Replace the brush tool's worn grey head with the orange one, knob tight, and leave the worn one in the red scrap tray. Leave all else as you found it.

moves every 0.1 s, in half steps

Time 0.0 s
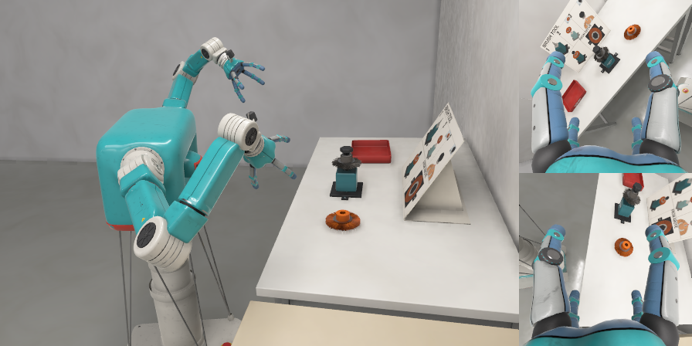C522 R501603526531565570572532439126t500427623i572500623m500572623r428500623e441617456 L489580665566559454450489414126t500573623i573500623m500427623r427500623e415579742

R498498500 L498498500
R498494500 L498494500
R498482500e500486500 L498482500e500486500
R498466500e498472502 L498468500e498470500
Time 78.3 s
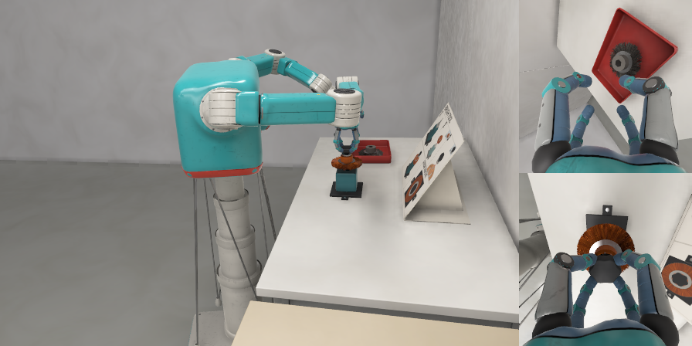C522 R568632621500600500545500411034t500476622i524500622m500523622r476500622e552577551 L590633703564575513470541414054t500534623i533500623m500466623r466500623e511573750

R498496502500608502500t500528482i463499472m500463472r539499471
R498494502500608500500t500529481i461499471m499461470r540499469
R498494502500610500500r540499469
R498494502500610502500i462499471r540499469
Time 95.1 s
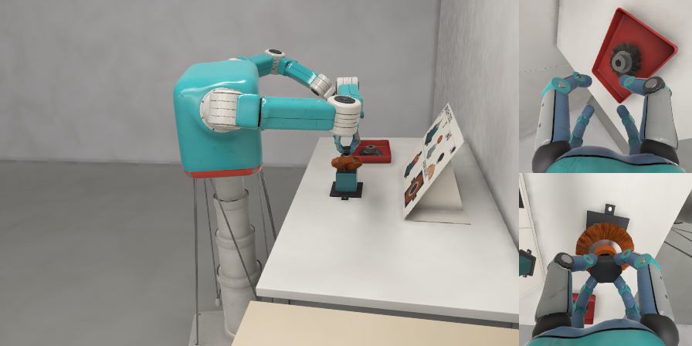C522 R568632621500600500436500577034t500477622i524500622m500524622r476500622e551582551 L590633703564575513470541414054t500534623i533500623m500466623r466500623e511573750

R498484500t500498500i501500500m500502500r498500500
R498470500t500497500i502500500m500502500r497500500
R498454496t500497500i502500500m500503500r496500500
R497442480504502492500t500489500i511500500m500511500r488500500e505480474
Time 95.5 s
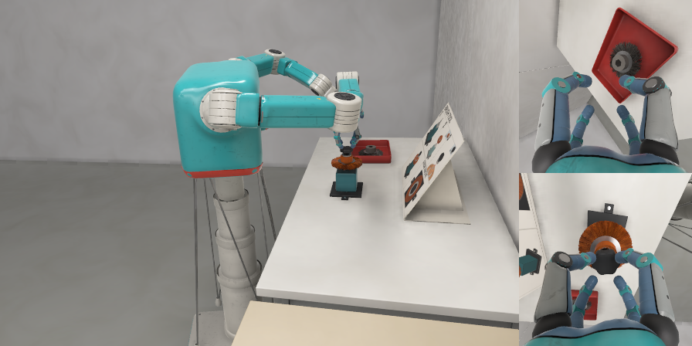C522 R568626621500600500439500579041t500473622i527500623m500527622r473500622e552579551 L589633703565575513470541414054t500534623i533500623m500466623r466500623e511573750

R494436460507500482500t500490501m500511501r489500501e505480444
R492442433512500471500t500491501i509500500r491500501
R491452417516502461500
R489460407516502457500m500502500
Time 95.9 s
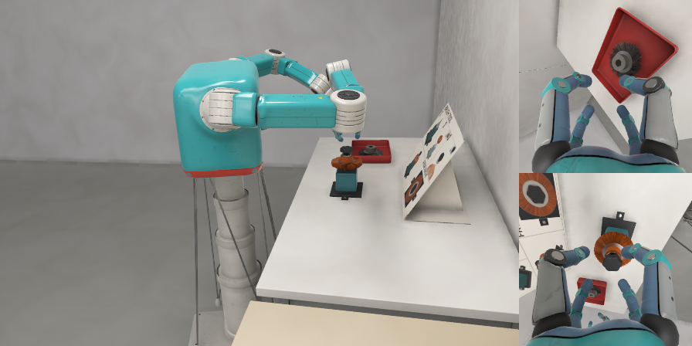C522 R567615609521597509440505580062t500462623i537500623m500537623r463500623e552575533 L589633703564575513470540414054t500534623i533500623m500466623r466500623e511573750

R489460405516500459500
R489460409516500459500m500501500
R489462415514500461500i501500500
R490472435510500471500
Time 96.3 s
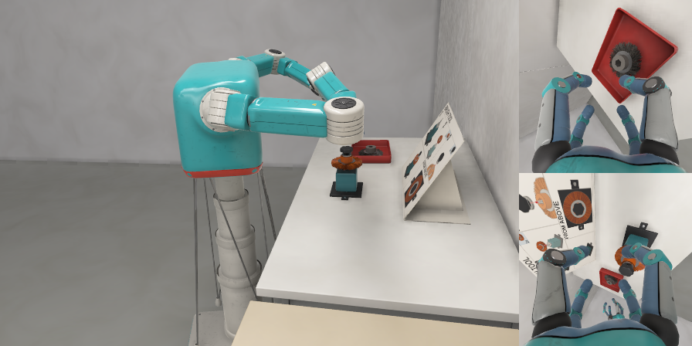C522 R566607590549585520443513581063t500462623i538500623m500538623r462500623e544573508 L589633703564575513470540414054t500534623i533500623m500466623r466500623e511573750

R494480458507500480500
R497490480505500490500
hold
hold
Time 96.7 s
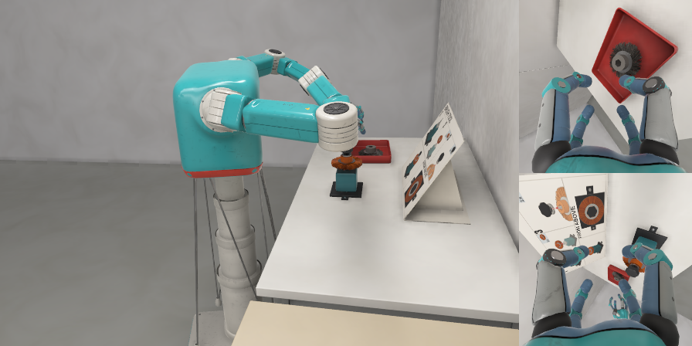C522 R565604584556579523444515582063t500462623i538500623m500538623r462500623e540574500 L589633703564575513470541414054t500534623i533500623m500466623r466500623e511573750

hold
R498496500
Rr499500500
hold
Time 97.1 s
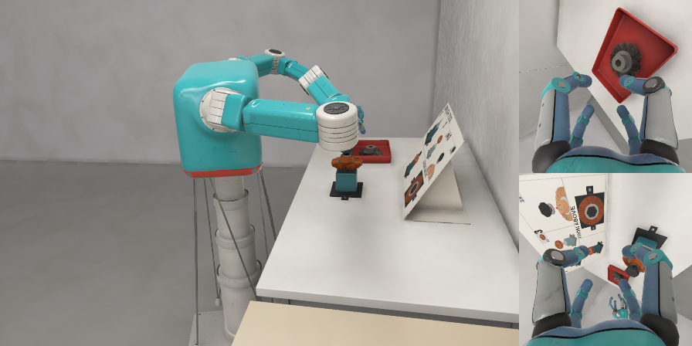C522 R565604584556579523444515582063t500462623i538500623m500538623r462500623e540573500 L589633703565575513470541414054t500534623i533500623m500466623r466500623e511573750

hold
hold
hold
hold
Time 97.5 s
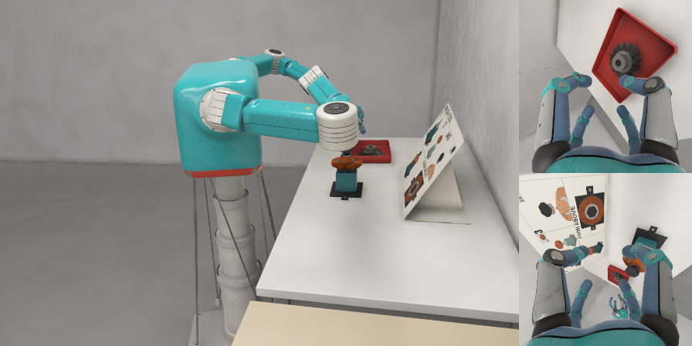C522 R565604584556579523444515582063t500462623i538500623m500538623r461500623e540573500 L589633703565575513470541414054t500534623i533500623m500466623r466500623e511573750

hold
hold
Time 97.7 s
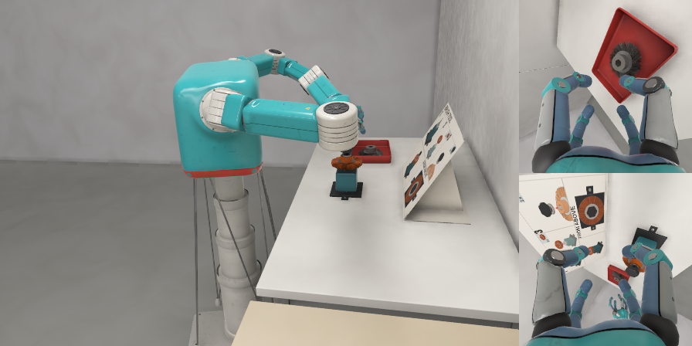C522 R565604584556579523444515582063t500462623i538500623m500538623r461500623e540573500 L589633703565575513470541414054t500534623i533500623m500466623r466500623e511573750

hold
hold
hold
hold
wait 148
done
